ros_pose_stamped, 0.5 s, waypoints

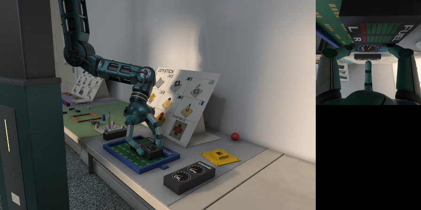R 78 -349 846, -21 -60 -77, 69 -65 32, 60, tips 0 -42 153, 36 21 152, -26 15 150. Base. Camera -470 -682 1122, 84 49 -22, 51 -86 3
pose: {position: {x: 0.0784, y: -0.3492, z: 0.8458}, orientation: {x: 0.882, y: 0.326, z: -0.216, w: 0.262}}
gripper: {position: 0.0596}
thumb: {thumb_x: 0.0000, thumb_y: -0.0420, thumb_z: 0.1528}
index: {index_x: 0.0364, index_y: 0.0210, index_z: 0.1523}
middle: {middle_x: -0.0262, middle_y: 0.0151, middle_z: 0.1498}
base: {forward: 0.0000, left: 0.0000, turn_left: 0.000}

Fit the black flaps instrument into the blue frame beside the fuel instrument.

pose: {position: {x: 0.0777, y: -0.3520, z: 0.8486}, orientation: {x: 0.882, y: 0.326, z: -0.216, w: 0.262}}
gripper: {position: 0.0822}
thumb: {thumb_x: 0.0000, thumb_y: -0.0470, thumb_z: 0.1528}
index: {index_x: 0.0481, index_y: 0.0272, index_z: 0.1520}
middle: {middle_x: -0.0395, middle_y: 0.0226, middle_z: 0.1526}
base: {forward: -0.0001, left: 0.0000, turn_left: 0.000}
